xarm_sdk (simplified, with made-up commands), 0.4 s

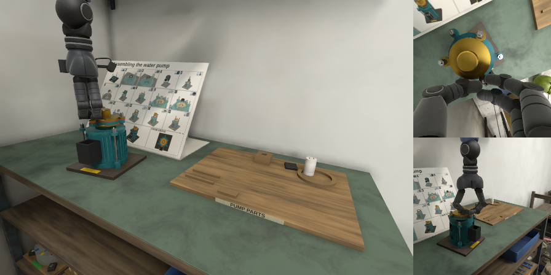R 623 -54 163, 0 0 -100, -66 -75 0, 0, tips 0 -11 159, 15 14 161, -15 1 156. Base. Camera 141 -498 303, 93 20 -30, 22 -97 4
arm.set_servo_cartesian([623.1, -54.1, 162.8, 179.9, 0.1, -41.3])
arm.set_gripper_position(0)
arm.move_thumb(0.0, -11.1, 158.7)
arm.move_index(15.2, 13.9, 161.2)
arm.move_middle(-15.2, 0.8, 155.6)
base.move(0.0, 0.0, 0.0)

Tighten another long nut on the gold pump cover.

arm.set_servo_cartesian([623.8, -53.0, 162.5, 179.8, 0.1, -55.1])
arm.move_thumb(0.0, 4.0, 148.8)
arm.move_index(15.2, -2.5, 152.9)
arm.move_middle(-15.2, -5.8, 152.4)
